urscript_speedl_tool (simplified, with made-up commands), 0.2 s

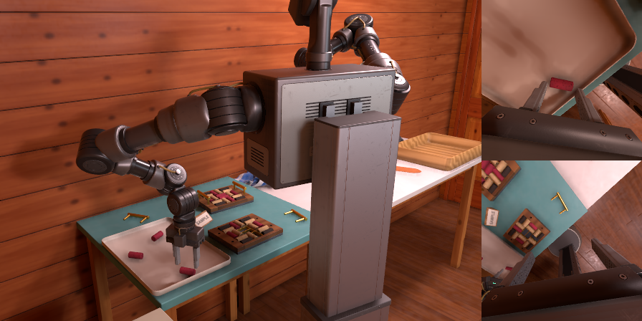R 220 414 1464, 0 100 0, 99 0 17, 110. L -180 717 1149, 0 100 0, 94 0 -34, 55. Base. Camera 766, 0 32 95, 100 1 0

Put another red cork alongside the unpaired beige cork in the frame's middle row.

right: speedl(in_tool([0.000, 0.000, 0.000, 0.00, 0.00, 0.00]), a=5)
right: rq_move(0)
left: speedl(in_tool([0.002, -0.004, 0.046, 0.00, 0.00, -0.02]), a=5)
left: rq_move(128)
set_base([0.000, 0.000, 0.00])
